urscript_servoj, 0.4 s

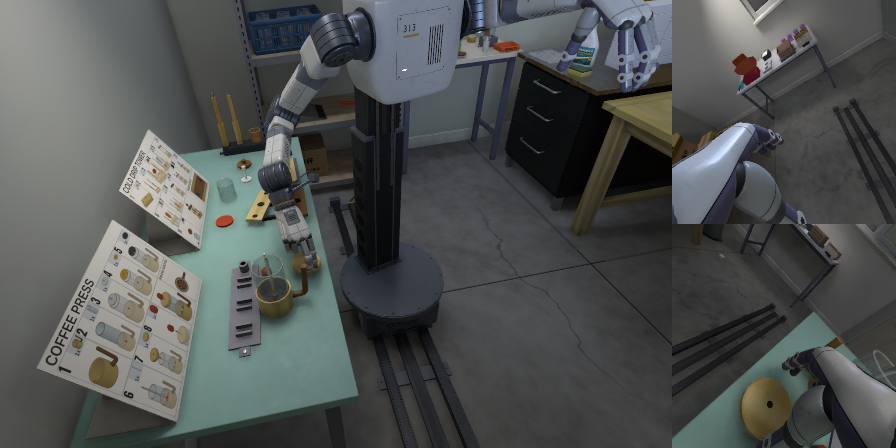R joints -45 15 37 119 52 -51 -29, 249 -440 54, 2 0 -100, 100 0 2, 93, tips 15 -7 124, 23 101 125, 6 101 126, -10 40 66, -22 39 59. L joints 105 12 -74 80 66 -97 63, 610 -13 544, 0 0 -100, -100 0 0, 96, tips 15 12 123, 21 -106 124, 4 -106 125, -13 -107 122, -28 -104 102. Torso joints 779. Base. Camera 1015 -647 776, -72 29 -63, 43 90 -8
servoj([-0.7818, 0.2561, 0.6376, 2.0707, 0.9108, -0.8951, -0.5144]) # right
rq_move(7) # right
set_thumb([0.015, -0.007, 0.124]) # right
set_index([0.023, 0.101, 0.125]) # right
set_middle([0.006, 0.101, 0.126]) # right
set_ring([-0.010, 0.040, 0.066]) # right
set_little([-0.022, 0.039, 0.059]) # right
servoj([1.8253, 0.2130, -1.2845, 1.3914, 1.1573, -1.6853, 1.0993]) # left
rq_move(0) # left
set_thumb([0.015, 0.012, 0.123]) # left
set_index([0.021, -0.106, 0.124]) # left
set_middle([0.004, -0.106, 0.125]) # left
set_ring([-0.013, -0.107, 0.122]) # left
set_little([-0.028, -0.104, 0.102]) # left
set_torso([0.779])
set_base([0.000, 0.000, 0.0000])

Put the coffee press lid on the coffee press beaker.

servoj([-0.7557, 0.2471, 0.5901, 1.9769, 0.9118, -0.8262, -0.5728]) # right
set_little([-0.021, 0.039, 0.059]) # right
set_base([0.000, 0.000, -0.0001])
